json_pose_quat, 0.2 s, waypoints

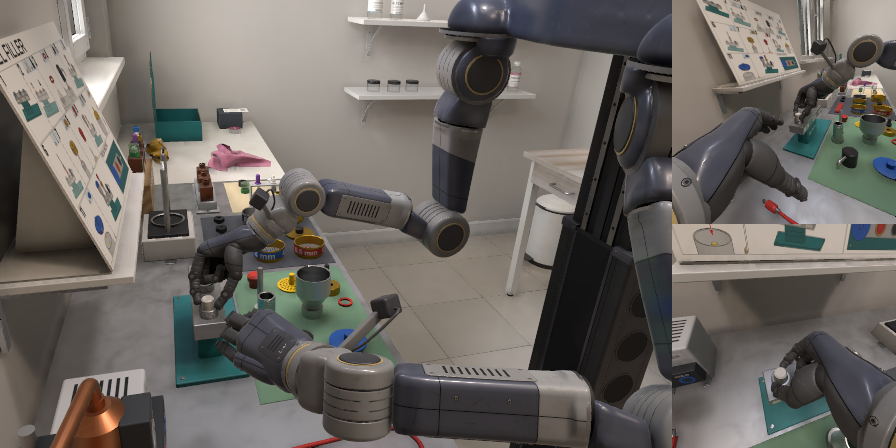R 546 -156 139, 30 44 -85, 82 -57 0, 13, tips 16 27 124, 16 66 125, 7 45 65, -10 41 57, -22 42 51. L 471 46 175, -13 -66 -74, -67 61 -43, 96, tips 15 12 123, 21 -106 124, 4 -106 125, -13 -107 122, -28 -104 102. Base. Camera 582 624 619, -28 -87 -40, -96 29 5
{"right": {"position": [0.546, -0.156, 0.139], "rotation": [0.128, -0.851, -0.446, -0.245], "gripper": 0.013, "thumb": [0.016, 0.027, 0.124], "index": [0.016, 0.066, 0.125], "middle": [0.007, 0.045, 0.065], "ring": [-0.010, 0.041, 0.057], "little": [-0.022, 0.042, 0.051]}, "left": {"position": [0.471, 0.046, 0.175], "rotation": [0.186, 0.315, -0.878, 0.309], "gripper": 0.096, "thumb": [0.015, 0.012, 0.123], "index": [0.021, -0.106, 0.124], "middle": [0.004, -0.106, 0.125], "ring": [-0.013, -0.107, 0.122], "little": [-0.028, -0.104, 0.102]}, "base": [0.000, 0.000, 0.000]}

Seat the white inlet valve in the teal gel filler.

{"right": {"position": [0.547, -0.160, 0.155], "gripper": 0.014, "thumb": [0.015, 0.026, 0.124], "index": [0.014, 0.067, 0.125], "middle": [0.007, 0.043, 0.073], "ring": [-0.010, 0.040, 0.063], "little": [-0.021, 0.040, 0.057]}}
